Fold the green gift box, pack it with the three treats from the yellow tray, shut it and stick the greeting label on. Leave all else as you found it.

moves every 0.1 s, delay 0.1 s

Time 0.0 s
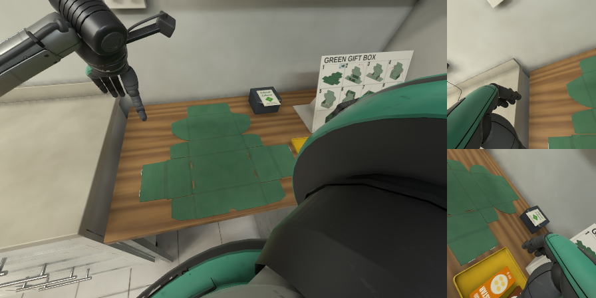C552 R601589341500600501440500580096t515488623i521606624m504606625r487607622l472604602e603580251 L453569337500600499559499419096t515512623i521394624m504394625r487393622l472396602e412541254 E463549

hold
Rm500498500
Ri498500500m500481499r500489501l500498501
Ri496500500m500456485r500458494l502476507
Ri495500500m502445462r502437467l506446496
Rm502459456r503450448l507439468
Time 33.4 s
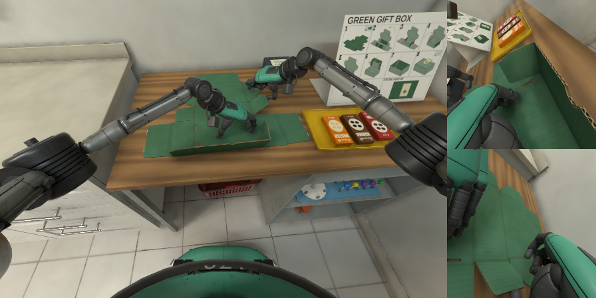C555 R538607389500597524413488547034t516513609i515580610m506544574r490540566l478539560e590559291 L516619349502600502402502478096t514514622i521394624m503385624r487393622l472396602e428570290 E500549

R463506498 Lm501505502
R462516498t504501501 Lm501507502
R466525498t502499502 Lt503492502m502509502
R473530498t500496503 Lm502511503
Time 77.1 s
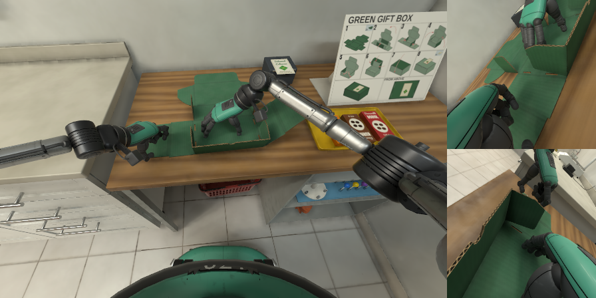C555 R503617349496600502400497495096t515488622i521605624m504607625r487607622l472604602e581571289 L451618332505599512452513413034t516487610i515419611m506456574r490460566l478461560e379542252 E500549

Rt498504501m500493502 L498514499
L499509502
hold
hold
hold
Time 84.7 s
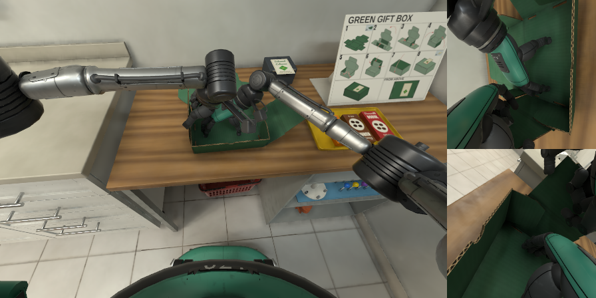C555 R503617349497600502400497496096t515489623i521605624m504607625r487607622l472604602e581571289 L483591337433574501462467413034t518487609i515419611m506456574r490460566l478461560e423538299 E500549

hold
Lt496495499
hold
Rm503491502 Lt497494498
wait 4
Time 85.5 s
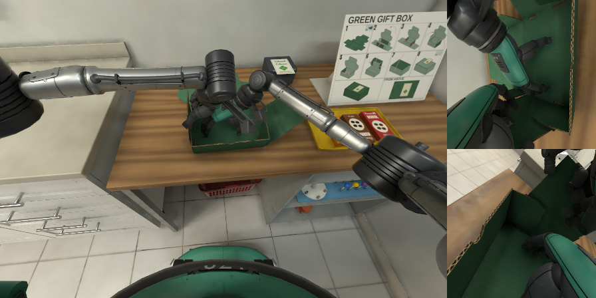C555 R503617349497600502400497496096t515489623i521605624m504607625r487607622l472604602e581571289 L483591337433574501462467413034t517487609i515419611m506456574r490460566l478461560e423539299 E500549

L481501503500501492500
R503513498 L464502499501502484500
R502502498 L463503489501502484500t497494498
R502491498 L475505480501501489500e459500471
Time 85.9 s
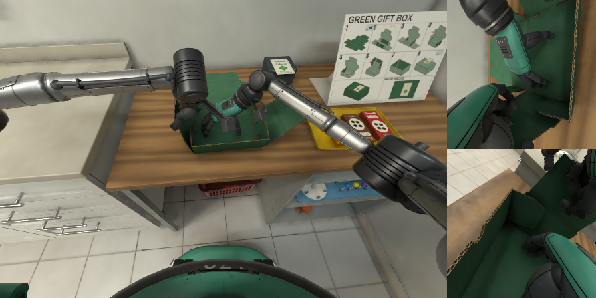C555 R503617349497600502400497496096t515490623i521605624m504607625r487607622l472604602e581571289 L475591336444583503457474414033t517486609i515419611m506456574r490460566l478461560e411539293 E500549

R502489500t500500501 L489503484500500494500
Rt500497500m499502499 L498500492t500503502
Rm498507498 Lt501505502
Rt500498499m498507498
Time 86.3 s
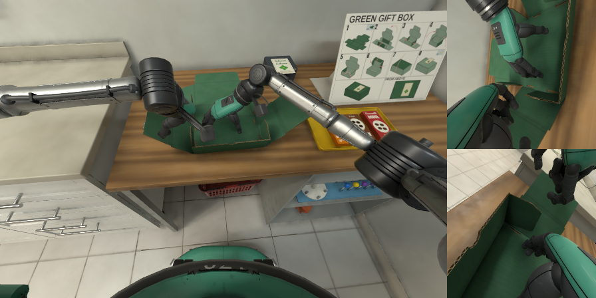C555 R504614348500600500400500495096t515490624i521605624m506600627r487607622l472604602e581569289 L470592330450587504455478414030t514483609i515419611m506456574r490460566l478461560e400539284 E500549

R500500500
Rm499502500
L500500499
L500499498
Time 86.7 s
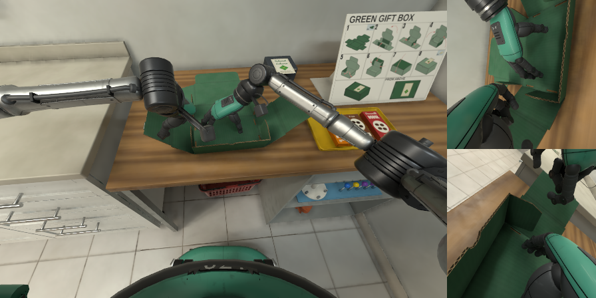C555 R504614348500600500400500495096t515488623i521605624m504606625r487607622l472604602e582569289 L471592330450587503455477414033t515487609i515419611m506456574r490460566l478461560e400539284 E500549

hold
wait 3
Li500500501
Lt501503506i500495507m500500508r500501503
Lt501511512i502486513m499492528r500502518l501502510
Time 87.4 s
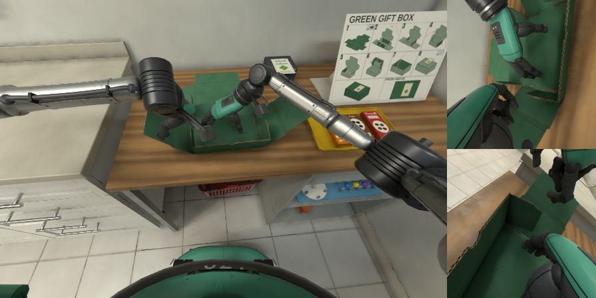C555 R504614348500600500400500495096t515488623i521605624m504606625r487607622l472604602e581569289 L470592330450587503455477414034t515487610i515419611m506456575r490460566l478461560e400539284 E500549

Lt500519513i503483512m498466545r498483545l500495533
Lt499520508i505483506m498443540r497451552l496466547
Lt500514502i503493502m499446521r497438535l491438532
Lt500507499i503496499r499451510
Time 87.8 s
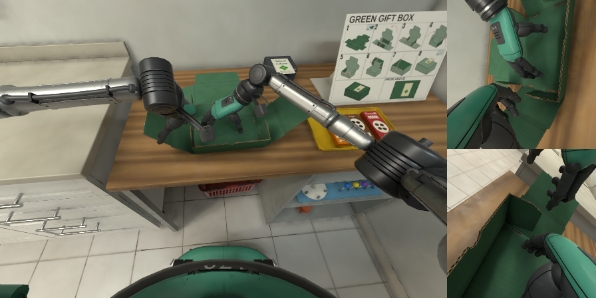C555 R504614348500600500400500495096t515488623i521605624m504606625r487607622l472604602e581569289 L470592330450587503455477414087t515508624i519397625m504414625r488431620l476444604e400539284 E500549

Li502498499l498471496
Lr501490498l501488495
Lt499501500l501493496
Lt499498501i500498500r500498499l500498499
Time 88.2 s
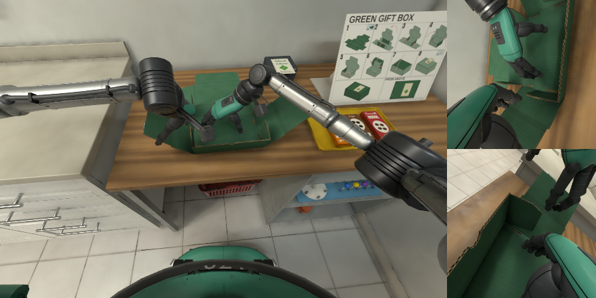C555 R504614348500600500400500495096t515488623i521605624m504606625r487607622l472604602e581569289 L470592330450587503455477414096t516512623i521398625m504394625r488394622l472398604e400539284 E500549

R502500500 L500497508499505498500t500488502i500504500m500506500r500506500l500506503
R506500499 L501493521497511494500t500484502i500510500m500511500r500512500l500510505
R508499499500501500500 L501491530496515491500t500489501i500512500m500512500r500511500
R508499499 L500490532495516491500t500491500i500511500m500512500r500511500l500509503
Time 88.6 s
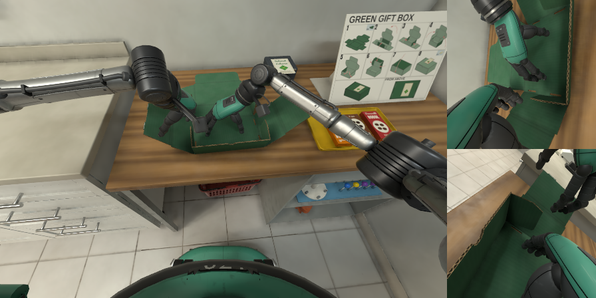C555 R506614347500600500400500495096t515488623i521605624m504606625r487607622l472604602e582569289 L471591336455589506445477420080t515499625i521406626m504402625r488402622l472405607e399539283 E500549

R508499500 L500490532495517490500t500492499i500511500m500512500r500511500l500510502
R509499500 L500490533496517490500t500491499i500511500m500512500r500511500l500512501
R508498500500501500500 L500492531496516491500t500490500i500511500m500512500r500511500l500511500
R507499499 L501495529496515492500t500490500i500505500m500510500r500511500l500503499
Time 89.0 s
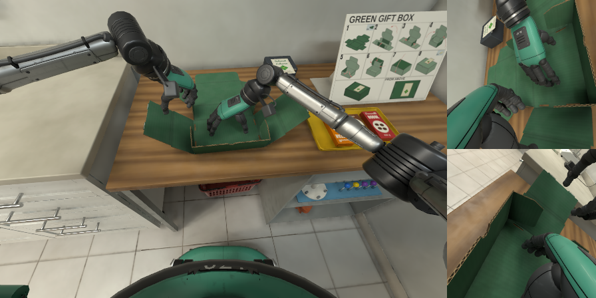C555 R509613347500600500400500496096t515488623i521605624m504606625r487607622l472604602e585569287 L472587349470595508424481438056t515489624i521420626m504417626r488416622l472419610e398538282 E500549

R505499500 L501499527496514492500t500497500i500505500m500505500r500505500l500503500
R503499500 L500504526497512492500t500497500m500503500r500504500l500501500
L500507524497511493500t500501500i500502500
L500510521497511494500t500493499i500504499m500503499
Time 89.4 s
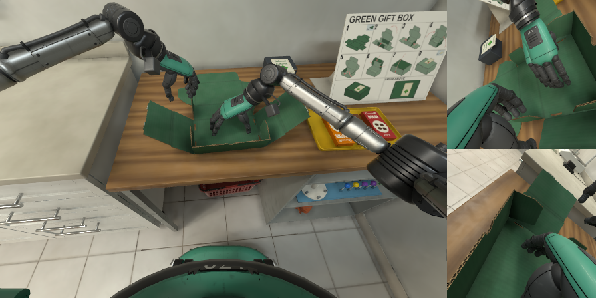C555 R511613347500600500400500497096t515488623i521605624m504606625r487607622l472604602e587569287 L473588361483598506412487454043t515483625i521426626m504425626r488424622l472423609e402541285 E500549

L500510520498510495500t500498500i500500499m500501500e516505511
L500512521498510495500t500496500i500502500m500501500
L500511521497510495500t500501500i500498500m500499500
L500512521497510495500
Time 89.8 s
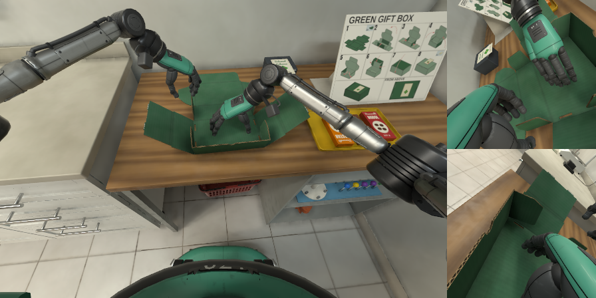C555 R511613347500600500400500497096t515488623i521605624m504606625r487607622l472604602e587569287 L473593370491600504405493469037t515479624i521427625m504426625r488425622l472423609e409544290 E500549

L500511522498510495500
L500511522498510495500
L500508515498507496500
L500503506499503498500
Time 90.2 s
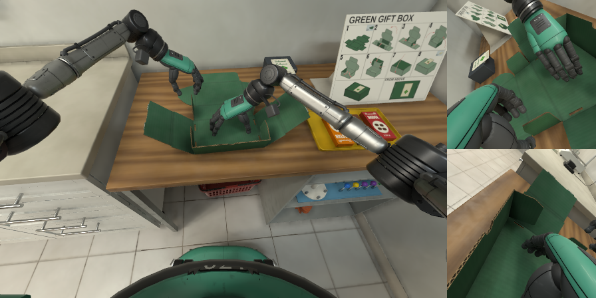C555 R511613347500600500400500497096t515488623i521605624m504606625r487607622l472604602e587569287 L474597378500600500401500483039t515480624i521426625m504426625r488425622l472423609e423546297 E500549

hold
L499499500
hold
hold
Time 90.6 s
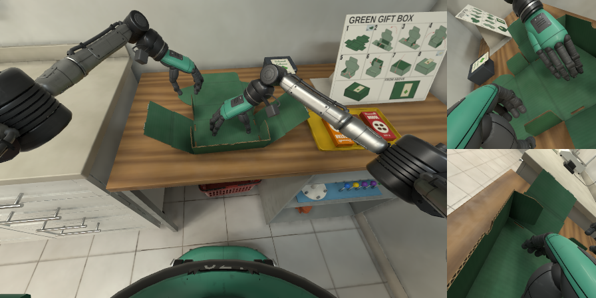C555 R511613347500600500400500497096t515488623i521605624m504606625r487607622l472604602e587569287 L474598379501600499401501485039t515481624i521426625m504426625r488425622l472423609e428546298 E500549

L500500500
hold
hold
hold
L500500500
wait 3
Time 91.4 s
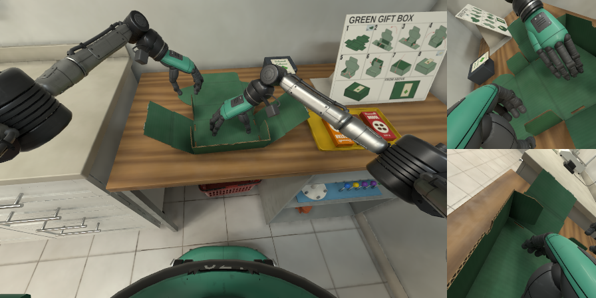C555 R511613347500600500400500497096t515488623i521605624m504606625r487607622l472604602e587569287 L474598379501600499401500485039t515481624i521426625m504426625r488425622l472423609e428546298 E500549

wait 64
R500511500 L503509500t500497500i500503500m500503500r500505500l500504500
R500520500 L506519500t500493500i500508500m500509500r500508500l500507500
R500522499 L506523500t500489500i500511500m500511500r500513500l500512500
R502519499e500503499 L504521501t500489500i500511500m500511500r500508500l500511500
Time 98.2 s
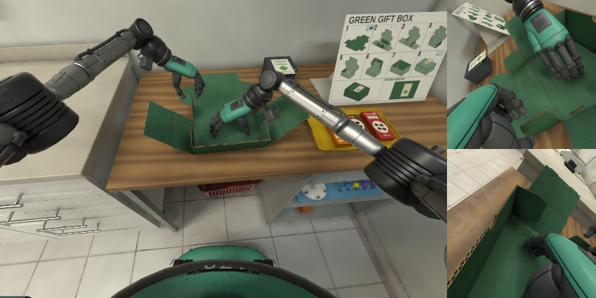C555 R510617348499600501400499496096t515488623i521605624m505605625r487607622l472604602e586571286 L475603379501600499401500485030t515476624i521431625m504431625r488431622l472429609e429548299 E500549

R502518499 L502520501t500492500i500504500m500505500r500506500l500505500
L500517502t500497500i500504500m500504500r500503500l500503500
Rm499502502 L499511503i500500501m499500500
Lt500497499i500503500m500502500
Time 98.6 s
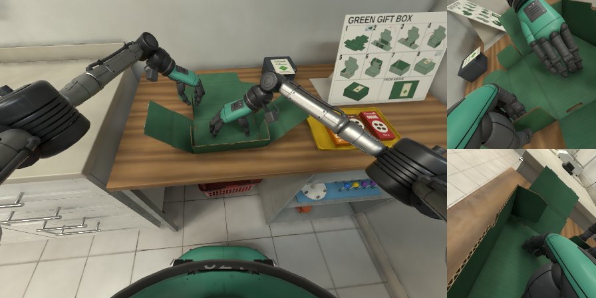C555 R510617348497600502400497496096t515487622i521605624m505605624r487607622l472604602e586571287 L476610379501600500401500485013t515467624i521439625m504440625r488439622l472437609e432551299 E500549

Rm498503502 Lt500499500i500501500m500501500
R502518499 Lt500497499i500503499r500505500l501505500
Rt500501500m497503502 Lt500492498i500505498m500502499r500506500l501506500
Rt500502500 Lt500497501i500505500m500505500
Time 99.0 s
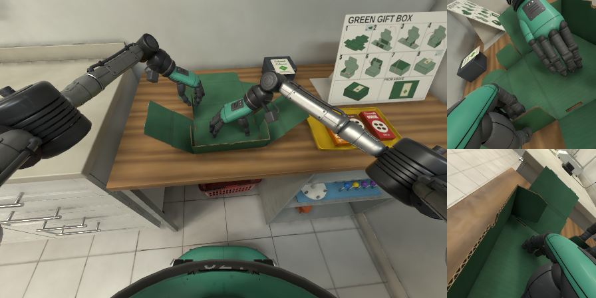C555 R510617348497600502400497496096t515487622i521605624m505605624r487607622l472604602e586571287 L476610379501600500401500485009t515465624i521441625m504441625r488442622l472440610e432551299 E500549

Rm497504503 Li500502501r500506499l500506500
Rt500503500 Lt500505501i500502501m500504500r500501499
Rt500505501m497504502 Li500505500m500505500
Lt500494498i500502499m500501499r500501499
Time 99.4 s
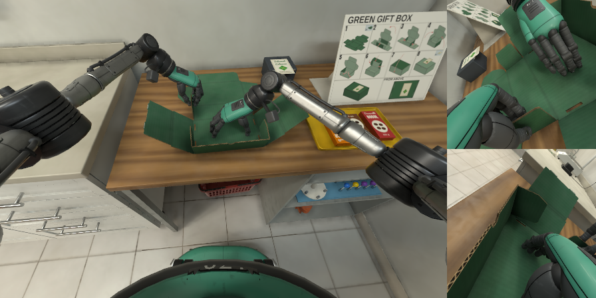C555 R510617349496600502400496496096t515488622i521605624m505606626r487607622l472604602e586571287 L476610379500600500401500485004t515465625i521445626m504446625r488446622l472447610e432551300 E500549

Lt501485496i500505498m500501499
Rm497504501 Lt502478493i499507496m500502498l500501500
Li499509496m501505497r500502499
Rt501504501m496504501 Lm501506497r501504498
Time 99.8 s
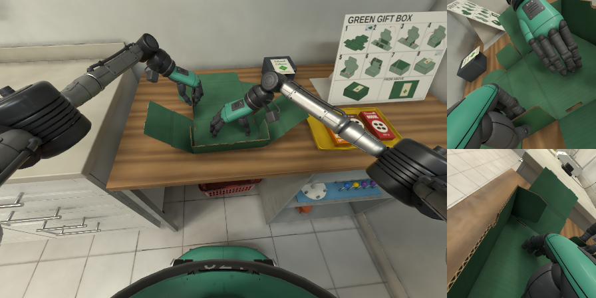C555 R510617348496600502400496496096t515488622i521605624m505606626r487607622l472604602e586571287 L476610379500600500401500485000t515460624i521447625m504446625r487445622l472448610e432551300 E500549

hold
Rm496504501
Lr500503499
hold
L500502504
L500502505
Rm496505500
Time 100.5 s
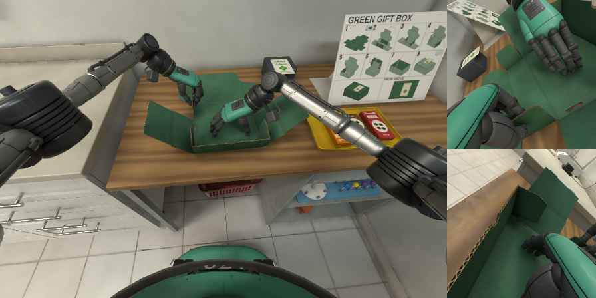C555 R510617349496600502400496496096t515488622i521605624m504606626r487607622l472604602e586571287 L476610379500600500401500485000t516460624i521448625m505446625r487446621l472448610e433551300 E500549

hold
Lr501504498
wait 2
L499498499505500501500
L499493494510500502500e454502485
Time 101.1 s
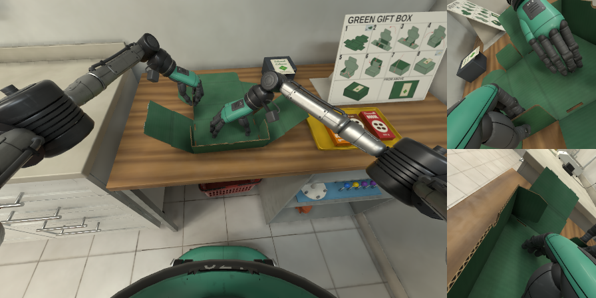C555 R510617349497600502400497496096t515489622i521605624m504606625r487607622l472604602e586571287 L476610379500600500401500485000t516460624i521448625m505447625r488446621l472448610e434551300 E500549

L499490489513500501500e451500482
L501490484515499501500
L502491479517499502500
L503493475518500503500
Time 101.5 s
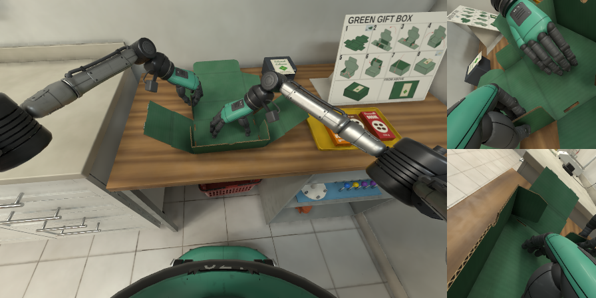C555 R510617348497600502400497496096t516489622i521605624m505606625r487607622l472604602e586570287 L476607375497598518401500485000t515461624i521448625m505447625r488446621l472448610e415552292 E500549

L503497474518501503500
Rm495505501 L504502473517500502500
L504506474517500502500m500504498r500502499
L504509475516500502500
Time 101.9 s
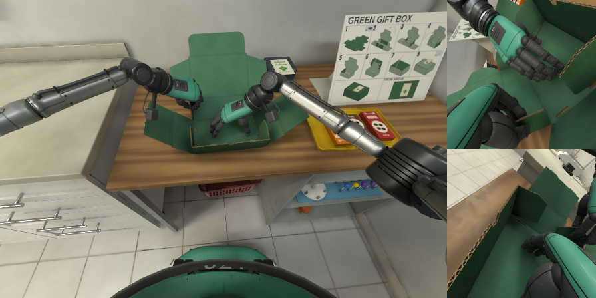C555 R510617348497600502400497496096t516489622i521605624m505606625r487607622l472604602e586571287 L477605366493589545401500484000t514461624i521448625m505447624r488447621l472448610e400552282 E500549

L503512478515500503500
L502513482513500502500
L502513485511500502500t506482493r500501500
L501510491506500501500
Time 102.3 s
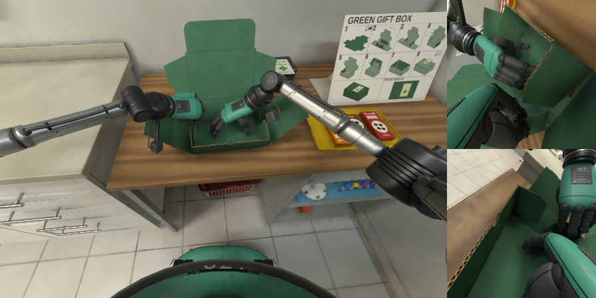C555 R510617348497600502400497496096t515489622i521605624m504606625r487607622l472604602e586571287 L478608358490576564401501484000t513461624i521448625m504447624r488447620l472448610e393555273 E500549

Rm495505501
hold
L500503501
hold
hold
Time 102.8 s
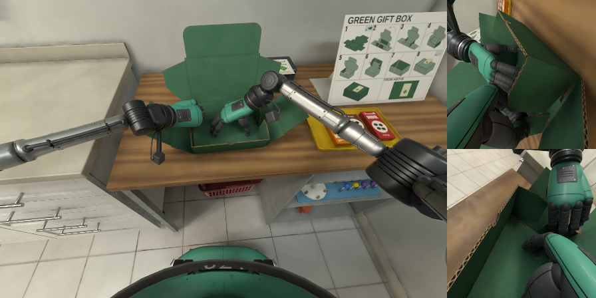C555 R510617348497600502400497496096t515489622i521605624m504606625r487607622l472604602e586571287 L479609356490572569401501485000t514461624i521448625m504447624r488446621l472448610e392557271 E500549

hold
hold
hold
Lt507482493m500504499r500502499
hold
Rm494505500
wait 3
Rm498500502
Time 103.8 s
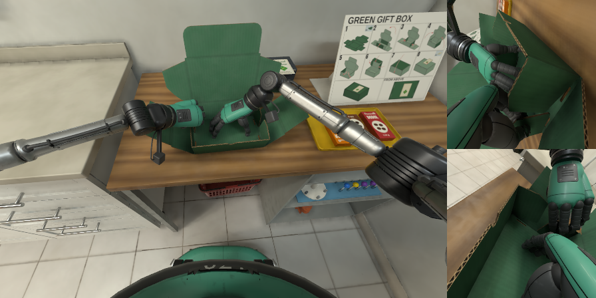C555 R510617348497600502400498496096t516488622i521605624m501610624r487607622l472604602e586570287 L479609355490572569401501485000t515460624i521448625m504447625r487447621l472448610e393557271 E500549

Rm499498502
hold
Rt500504501m500497502
Rm500496502
Rm501495503
Rt499504501m501494503
Rm501493503
hold
R502518498t498505501m501492502
hold
Rm502491503 Lt507479492i499510496m500504498
Rm502490503 L500506500500499501500t508469484i499516492m500507496r501503499
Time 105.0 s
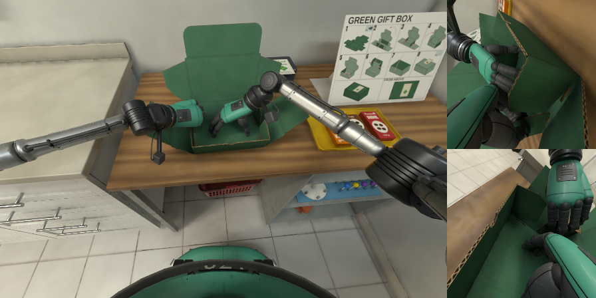C555 R510618349497600502400497497096t516487622i521605624m502610624r487607622l472604602e586571287 L479609355490572569401501485000t515460624i521448625m504447625r487447621l472448610e393557271 E500549

Rm502489503 L500510499501499501500t508466481i499518491m500509495
Rm502488503 L500513498501499501500t509466481i500520490m501510495r501504499l500501500
Rt497505501m502487503 L499514499501498501500m501509496
L499513500
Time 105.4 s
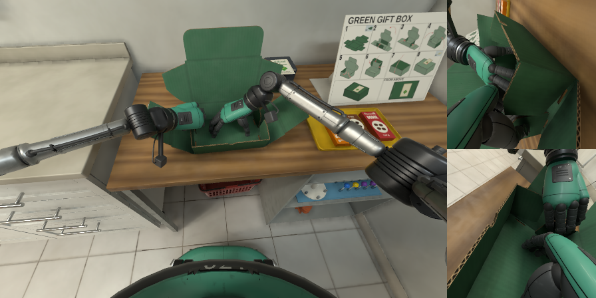C555 R510618349497600502400497497096t516487622i521605624m503610624r487607622l472604602e586571287 L479610355490570571401501484000t515459623i520447625m503447624r488447621l472449610e393559270 E500549

Rm503486503
Rm503485503
L498512501
Rm503484504
Rm504484504
Rm504483504
Rt497506501
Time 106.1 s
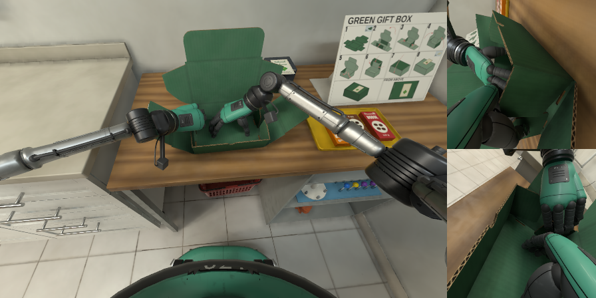C555 R510618349497600502400497498096t515487622i521605624m503609625r487607622l472604602e586571287 L480611355489568572401501484000t514459623i519447625m503447624r488447621l472449610e393561270 E500549

Rm504482503
hold
Rm504481503
hold
Rm504480503
R503516498 L498513501
R502510497m504479503 L498514502
R502497496498501496500 L498515502t506466481i500519491
R504476496498506496500m503481502
R504457496499512498500t501498500m501490500
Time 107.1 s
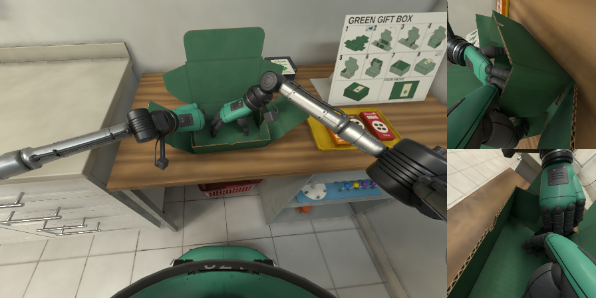C555 R510616348498600501400498499095t513492623i521605624m506598627r487607622l472604602e587570286 L480611354489568572401502484000t513459623i520447625m503447624r488447621l472449610e393561269 E500549

R503450494499515499500t502496500m499509499
R503458488499516499500m499514499
R502473480499517500500t502498500m497516498
R502488473499518500500
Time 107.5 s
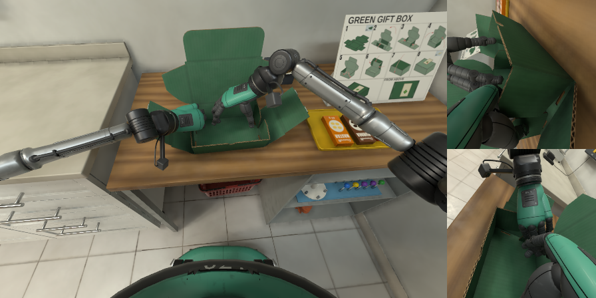C555 R512598344500600501402500519096t514488623i521605624m506597627r487607622l472604602e595565285 L480611354489568572401502484000t513459623i521447625m503447624r488447621l472449610e393561269 E500549

R502499469499518500500
R501507473499516500500
R500518485499510500500
R498522499499505500500
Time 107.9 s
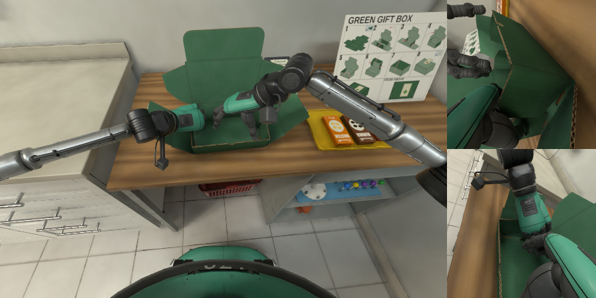C555 R512596331500600501410499543096t515488623i521605624m504606625r487607622l472604602e603566278 L480611354489568572401502483000t513459623i521447625m503447624r488447621l472449610e393561269 E500549

R497516511e496502502
R497508517 L498515501498499501500
R498502518 L498515501499499501500
R498501515 L498515501499499501500
